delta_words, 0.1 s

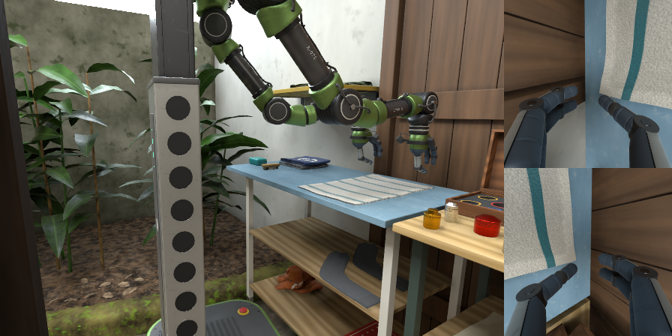R 632 186 1084, 51 77 38, 62 -63 47, 31, tips 0 -24 145, 12 23 147, -12 23 147. L 517 186 1285, 59 77 24, -71 63 -30, 30, tips 0 24 146, 12 -23 147, -12 -23 147. Base. Camera 1073, 0 18 98, 100 0 0

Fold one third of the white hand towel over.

R up 5 tipaway 0 close 1t500500500i500501500m500500500 L right 1 up 6 tipaway 0 close 1t500500500i500500500m500500500 B500500500
